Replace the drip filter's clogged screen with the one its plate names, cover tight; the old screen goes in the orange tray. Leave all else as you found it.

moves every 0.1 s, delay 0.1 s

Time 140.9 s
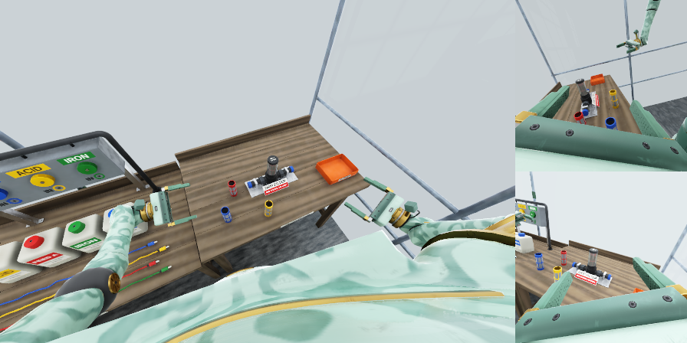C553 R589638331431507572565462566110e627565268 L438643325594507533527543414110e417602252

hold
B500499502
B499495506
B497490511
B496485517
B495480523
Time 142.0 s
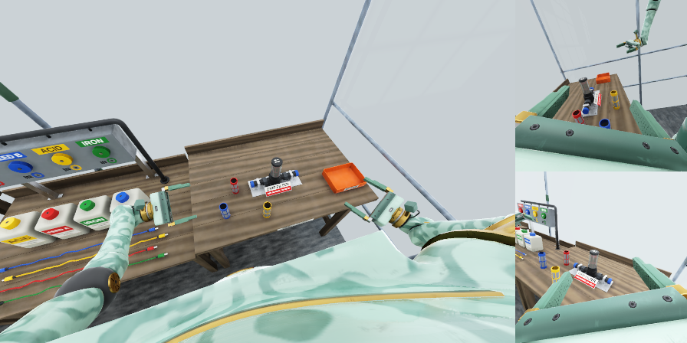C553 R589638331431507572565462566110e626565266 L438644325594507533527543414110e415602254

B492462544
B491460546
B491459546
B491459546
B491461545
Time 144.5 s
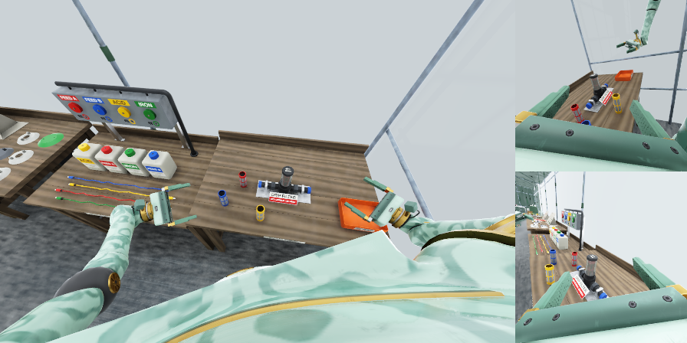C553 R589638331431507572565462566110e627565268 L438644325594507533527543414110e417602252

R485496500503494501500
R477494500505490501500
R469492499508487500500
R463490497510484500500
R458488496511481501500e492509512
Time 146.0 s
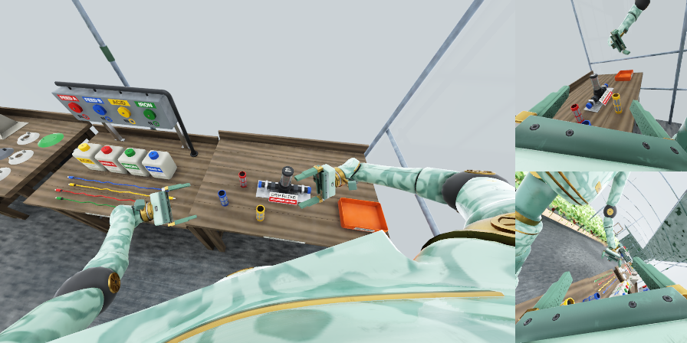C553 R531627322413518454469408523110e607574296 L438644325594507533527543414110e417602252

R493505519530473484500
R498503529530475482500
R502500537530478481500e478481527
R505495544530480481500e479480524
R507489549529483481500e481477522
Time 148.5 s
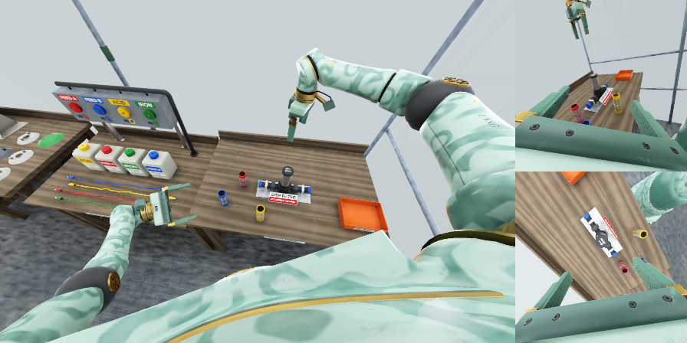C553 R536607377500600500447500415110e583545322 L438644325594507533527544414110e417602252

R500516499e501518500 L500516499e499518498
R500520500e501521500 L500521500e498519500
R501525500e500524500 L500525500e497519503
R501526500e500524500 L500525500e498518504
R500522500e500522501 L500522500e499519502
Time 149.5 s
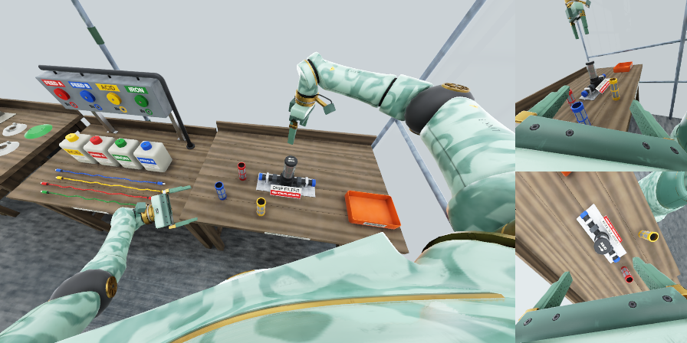C553 R537609375500600500447500415110e585548321 L439645323594508533527544414110e416602251

R500519499e501521501 L500519500e499522498
R500518500e501520501 L500518500e499523497
R500519500e501520502 L500519499e499523497
R500520500e501522502 L500521499e499522498
R500520500e501522502 L500520500e498522498
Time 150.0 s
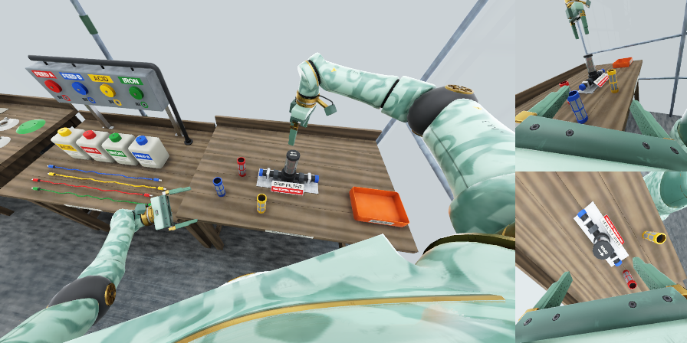C553 R537608374500600500447500415110e586547320 L439645321594508533527543414110e416602248

R500520499e502521502 L500519500e498523497
R500519499e502521502 L500519500e498523496
R500518499e502521502 L500518500e498523496
R500515500e502519502 L500515499e497524493
R500510500e502515502 L500510499e497520492
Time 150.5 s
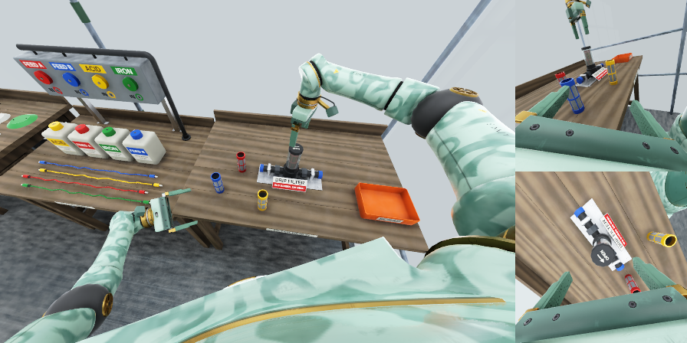C553 R538608372500600500447500415110e587547319 L440645319594508533527543414110e415603245

Re502508501 Le497510496
hold
R501500499 L500500499
hold
hold
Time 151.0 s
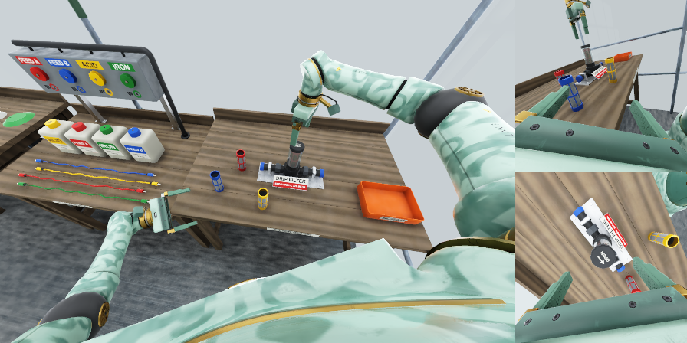C553 R538606371500600500447500415110e588548319 L440643319594507533527543414110e414605242

R500511498500498500466
R500522496501496499500
R500534496501496499500
R500541497500497500500 L500500500
R500535498
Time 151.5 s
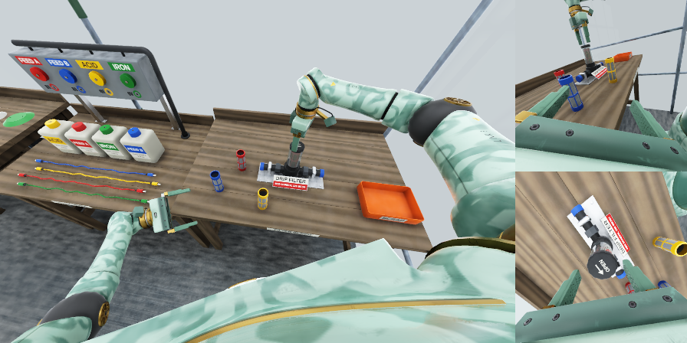C553 R538618370501600500452500412076e588552318 L440643319594507533527543414110e414605242

R500523499
R500512499
R500506500
hold
R500501500
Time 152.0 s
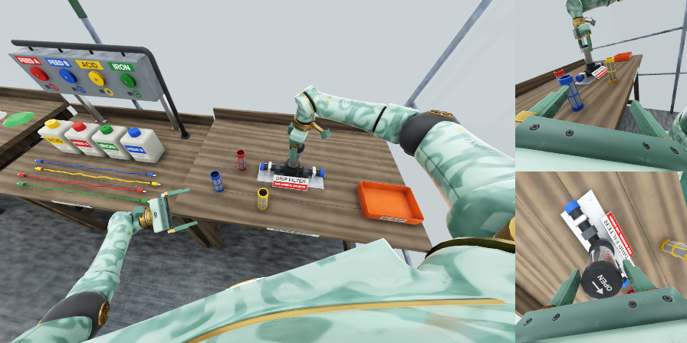C553 R538628370500600500452500412076e586558317 L440643319594507533527543414110e414605242

hold
hold
hold
R500499499500492500460
R499499500500482500460
R499499500500470500460
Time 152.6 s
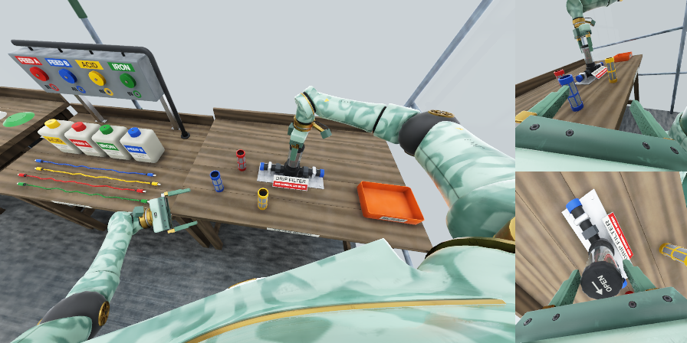C553 R538628370500600500464500407057e586558318 L440643319594507533527543414110e414605242

R500500500500459500490
R500500500500451500490
R500500500501446500490
R500500500501445500500
R500500500501445500500
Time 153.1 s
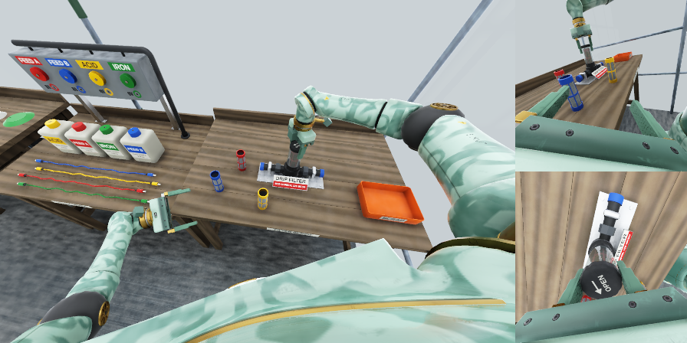C553 R538628370500600500544500410056e586555318 L440643319594507533527543414110e414605242

R500500500501445500500
R500500500501445499500
R500500500501444500500
R500500500501445500500
R500500500501445500500
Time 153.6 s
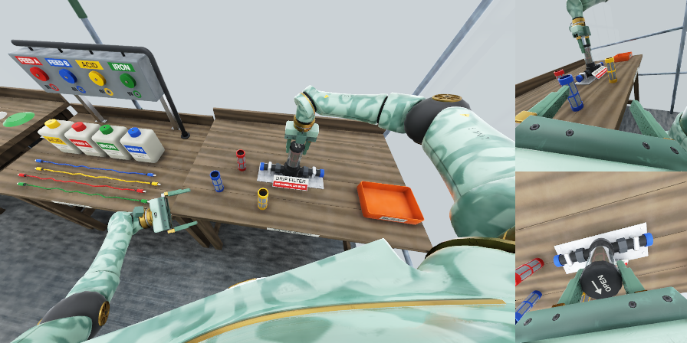C553 R538627370500600500600500505056e586551320 L440643319594507533527543414110e414605242

R500500500501445500500
R500500500501445500500
R500500500501444500500
R500500500501445500500
R500500500501445499500
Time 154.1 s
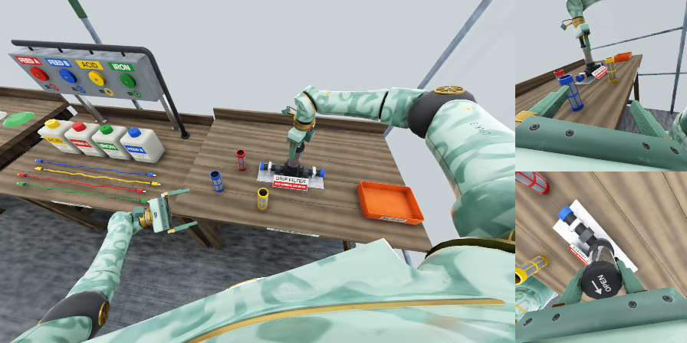C553 R538627370500600500554500584056e585548320 L440643319594507533527543414110e414605242

R500500500501445499500
R500500500501445499500
R500500500501444500500
R500499500501445500500
R500499500501449500500
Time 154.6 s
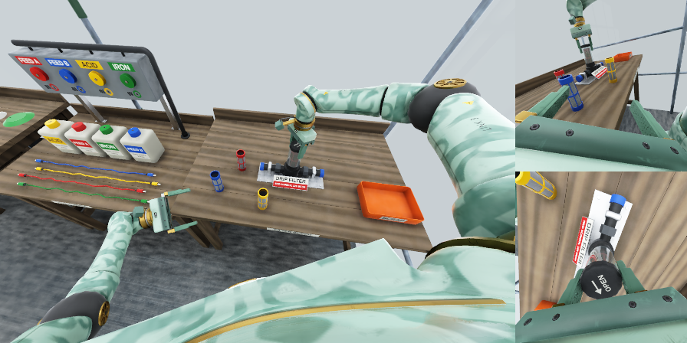C553 R538627369500600499452501588056e584545321 L440643319594507533527543414110e414605242

R500499501501455500500
R500500501501465500500
R500500501501476500500
R500500501501488500500
hold
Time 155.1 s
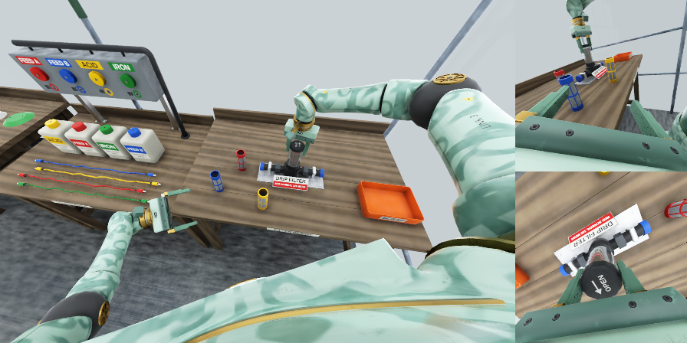C553 R538627370500600499408501539056e584544322 L440643319594507533527543414110e414605242

hold
R500500501501508500517
R500500501501517500500
R500500500501530500500
R500499499501541500500
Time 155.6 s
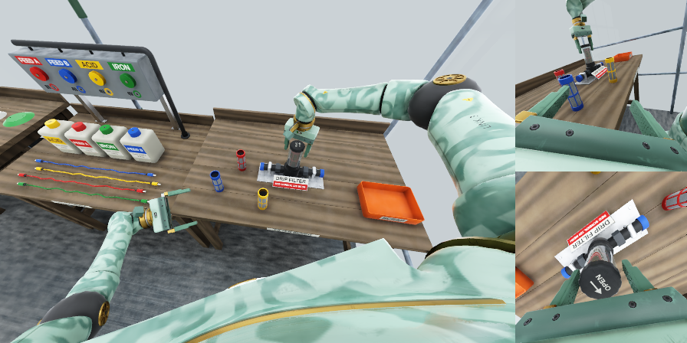C553 R538627370500600500416500555073e584544321 L440643319594507533527543414110e414605242

R500499499500549501500
R500500499500553501500
R501500499500554500500
R501499500500555500500
R500500500500555501500
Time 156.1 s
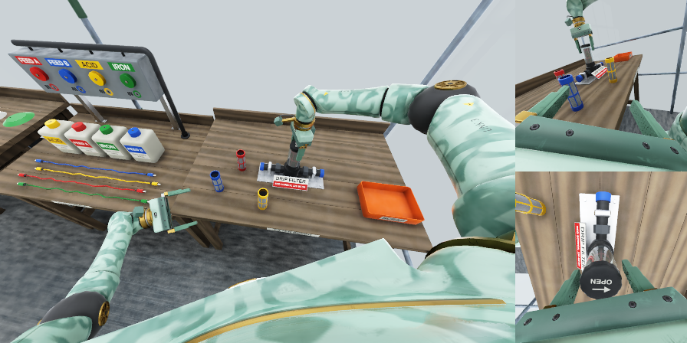C553 R538627370500600500498500600073e585546321 L440643319594507533527543414110e414605242

R500500500500555500500
R500499499500555500500
R500500499500554500500
R500500500500555500500
R500500500500555500500
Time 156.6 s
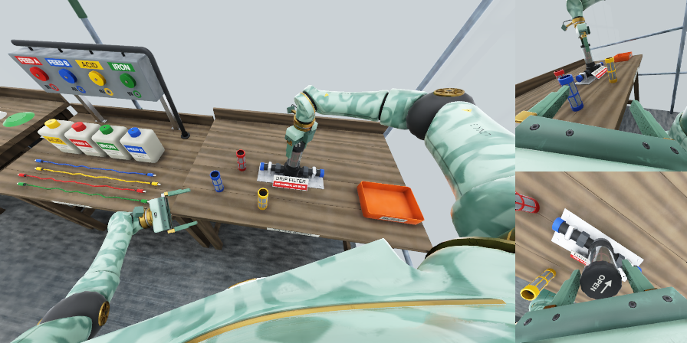C553 R538627370500600500586500551073e586549320 L440643319594507533527543414110e414605242

R500499499500554500500
R500499499500554500500
R500500500500555500500
R500500500501555500500
R500500499500555500500
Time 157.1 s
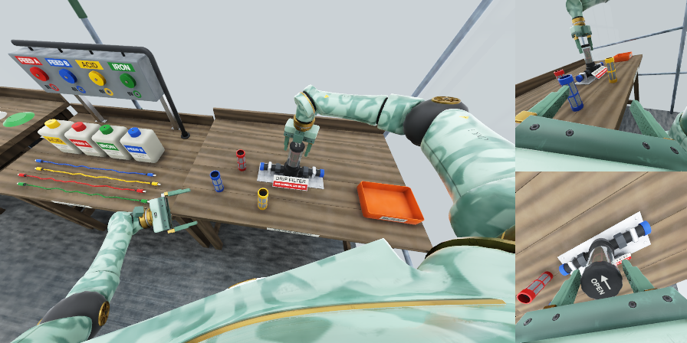C553 R538627370500600500587500450073e586553319 L440643319594507533527543414110e414605242

R500499500500555501500
R500500500500555501500
R500500499500554500500
R500499499500550500500
R500499500500545500500
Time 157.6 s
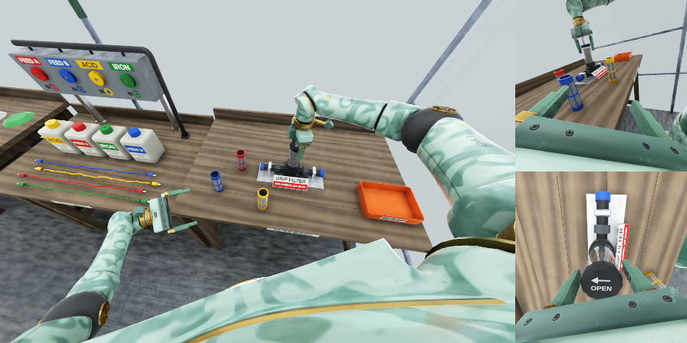C553 R538627370500600500501500400073e586557318 L440643319594507533527543414110e414605242

R500500500500535500500
R500500499500524500500
R500499499500512500500
R501499500500503500500
R500500500
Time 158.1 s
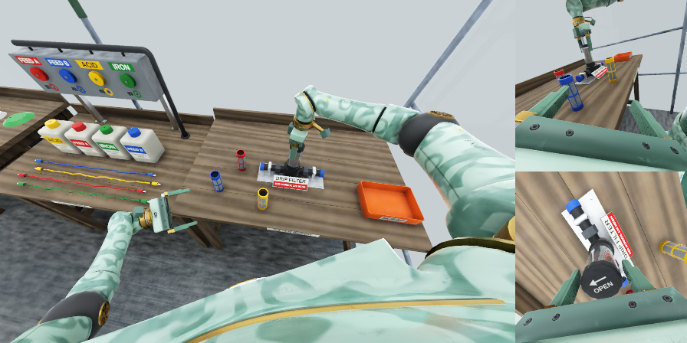C553 R538627370500600500454500411073e586559317 L440643319594507533527543414110e414605242

hold
R500500499500499500480
R500499499500492500500
R501499500500483500500
R500499500500471500500
R500499500500459500500
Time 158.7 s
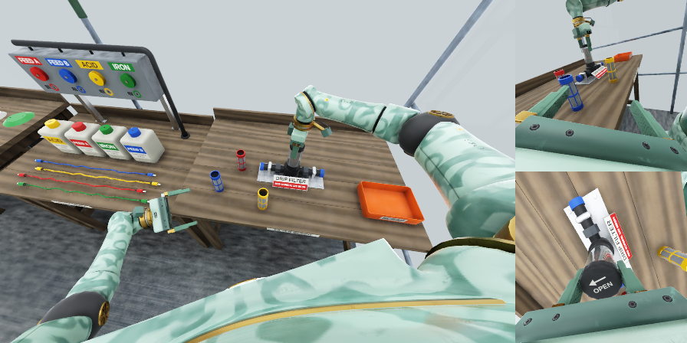C553 R538627370500600500472500404057e586558318 L440643319594507533527543414110e414605242

R500499500500451500500
R501499500500447500500
R501499500501445499500
R501499500501445499500
R500499500501444500500
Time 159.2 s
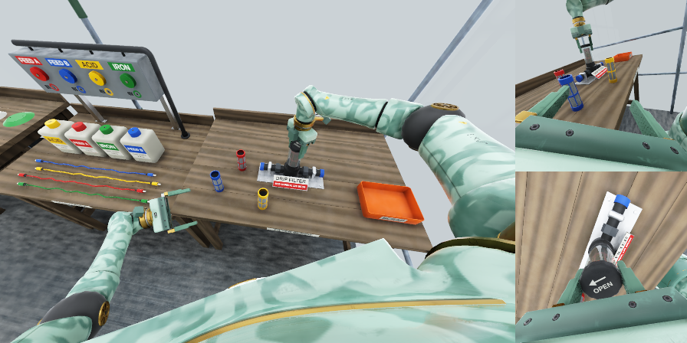C553 R538627369500600500555500416057e586555318 L440643319594507533527543414110e414605242

R500499500500444500500
R500499501501445500500
R500499501501444500500
R500499500501444500500
R500499500501445500500
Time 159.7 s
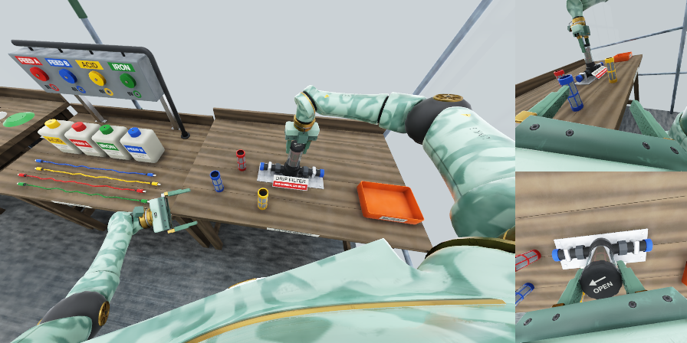C553 R538627370500600500600500508057e586551319 L440643319594507533527543414110e414605242

R500499500500445499500
R500499500500444499500
R500499500501445499500
R499499500501445499500
R499499500501444500500
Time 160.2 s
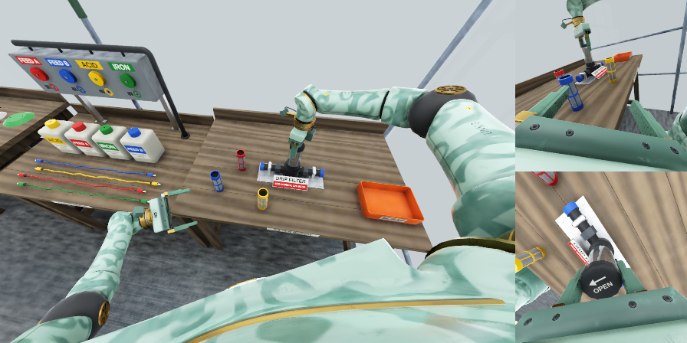C553 R538627369500600500542500591057e585548320 L440643319594507533527543414110e414605242

R499499500501444500500
R499499500501445500500
R499499500501445500500
R499499500501448500500
R499499500501455500500
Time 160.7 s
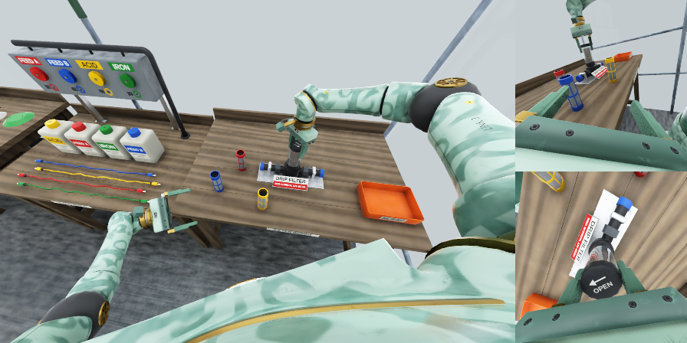C553 R538627369500600499440501580057e584545321 L440643319594507533527543414110e414605242

R499499500501465500500
R499499500501476500500
R499499500501488501500
hold
hold
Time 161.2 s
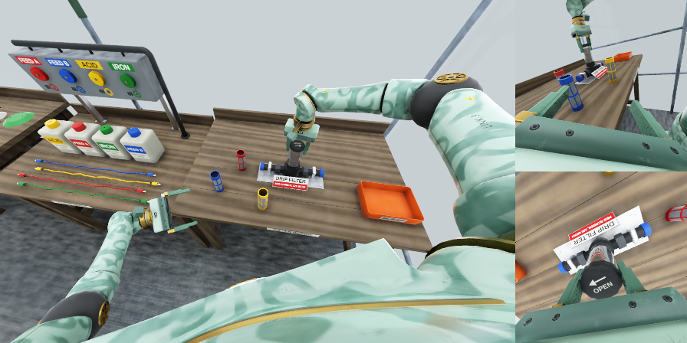C553 R538627370501600500406501535057e584543321 L440643319594507533527543414110e414605242

R499499499501507501516
R499499499501517501500
R499499499500530501500
R499499499500541501500
R499499500501550501500
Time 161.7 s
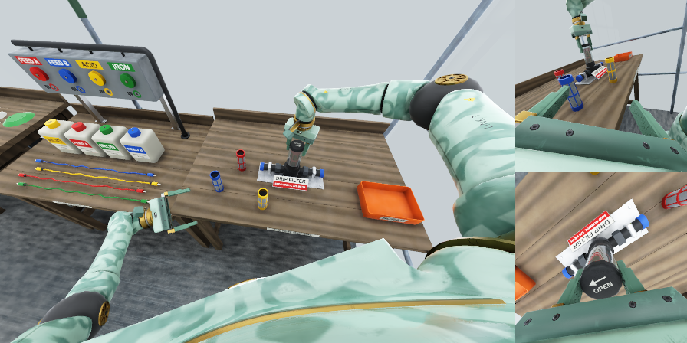C553 R538627370501600500418501557057e584544321 L440643319594508533527543414110e414605242

R499499500501555501500
R501500499500557501500
R501500499500556501500
R501500499500556500500
R500499500500556500500
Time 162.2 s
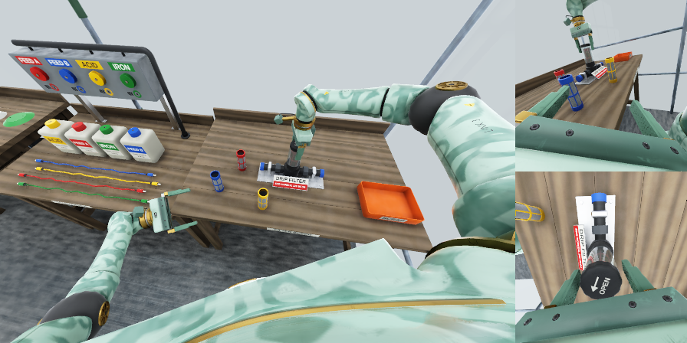C553 R538627370500600500506500600073e585547320 L440643319594507533527543414110e414605242

R500500500500556501500e500502500
R500500499500556501500
R500499500500556500500
R500500499500556500500
R500500500500555500500
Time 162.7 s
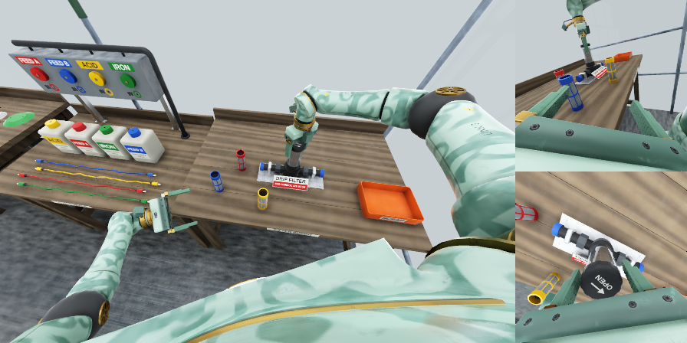C553 R538627370500600500595500532073e586549320 L440644319594507533527543414110e414605242

R500499500500556500500
R500499499500556500500
R500500499500556501500
R500500500500556501500
R500500499500556500500
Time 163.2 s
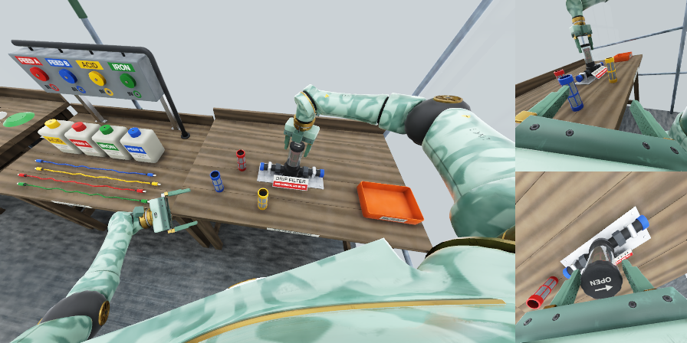C553 R538627370500600501580500440073e586552319 L440644319594507533527543414110e414605242

R500499500500556500500
R500499500500555500500
R500500499500551501500
R500500499500545501500
R500500500499534500500
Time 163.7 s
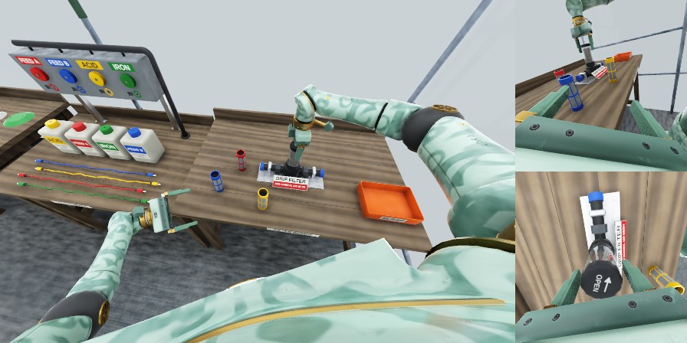C553 R538627370500600501488501401073e587557318 L440644319594507533527543414110e414605242

R500499500499524500500
R500499500500512500500
R501500499
hold
hold
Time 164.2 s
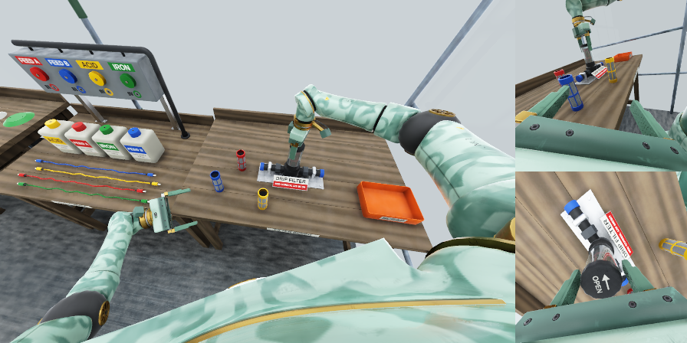C553 R538627370500600500452500413073e586558317 L440644319594507533527543414110e414605242

R499499500500492500481
R499499500500483500500
R500500499500471500500
R501500500501459500500
R501500500501452500500
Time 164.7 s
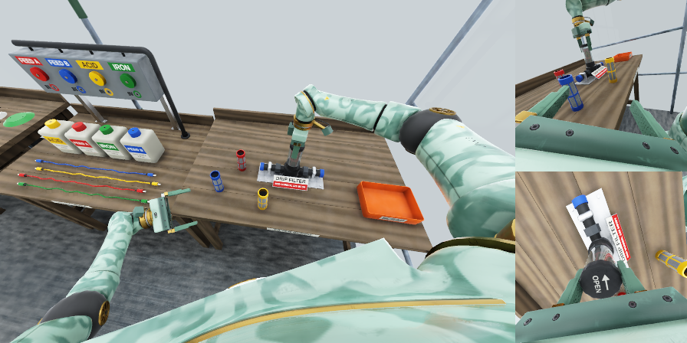C553 R538627370500600500484500401057e586556318 L440644319594507533527543414110e414605242

R501500500501449499496
R501500500501448499500
R501500500501447500500
R500500501501447500500
R500500501501448500500
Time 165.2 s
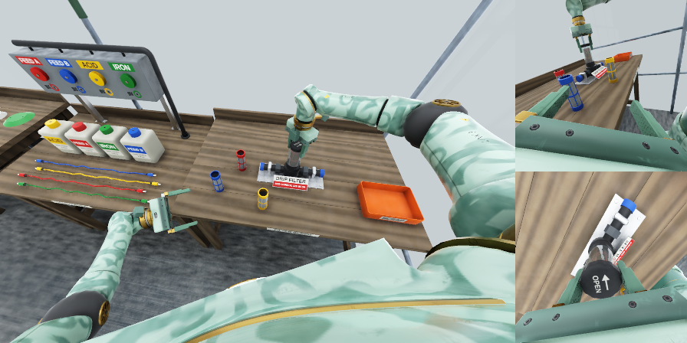C553 R538627369500600499574500433057e586553319 L440644319594507533527543414110e414605242

R500500501501447500500
R500500501501447500500
R500500501501447500500
R500500501501447500500
R500500501501447500500
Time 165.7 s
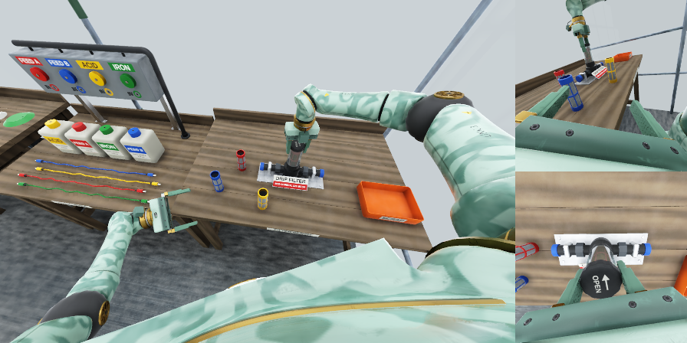C553 R538626370500600500599500517057e586550320 L440643319594507533527543414110e414605242

R499500501501448500500
R499500501500448500500
R499500501501447500500
R499500500501447500500
R499500500501447499500
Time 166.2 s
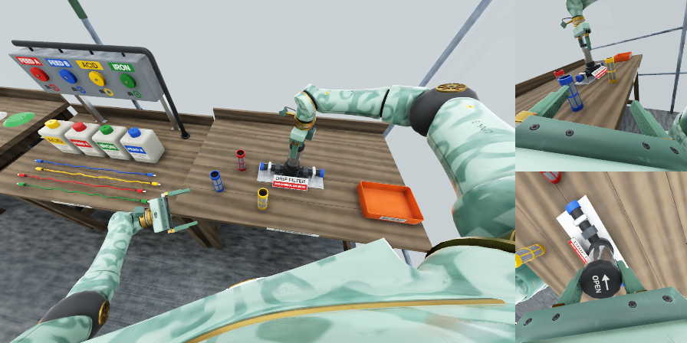C553 R538626370500600500538500593057e585547321 L440643319594507533527543414110e414605242

R499500500501447499500
R499500500501447500500
R499500500501447500500
R499500500501448500500
R499500500501450500500
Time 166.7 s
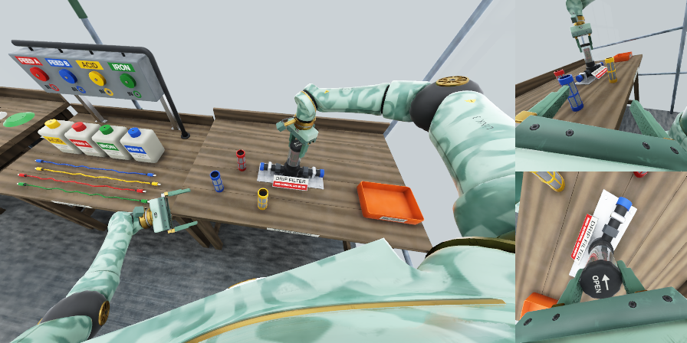C553 R538626370500600499441500581057e584544321 L440643319594507533527543414110e414605242

R499500499501455500500
R499500499501465500500
R499500499501476500500
R499500499500487500500
hold
